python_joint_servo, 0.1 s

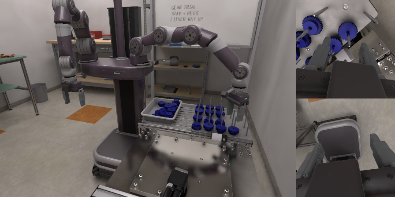R joints -17 19 39 113 0 10 17, 333 -106 131, 0 0 -100, 0 -100 0, 94. L joints 76 68 7 55 -2 48 49, 185 722 103, -1 3 -100, 83 56 1, 59. Torso joints 579. Base. Camera 1045 582 524, -87 -31 -39, -33 94 -2
right.servo_j([-0.291, 0.327, 0.676, 1.965, 0.002, 0.176, 0.288])
right.gripper.move(0.094)
left.servo_j([1.331, 1.185, 0.123, 0.962, -0.030, 0.839, 0.859])
left.gripper.move(0.059)
torso.move(0.579)
base.move(0.000, 0.000, 0.000)

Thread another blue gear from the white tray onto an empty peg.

right.servo_j([-0.291, 0.325, 0.676, 1.966, 0.004, 0.176, 0.287])
left.servo_j([1.367, 0.957, 0.233, 1.220, -0.031, 0.710, 0.803])
left.gripper.move(0.056)
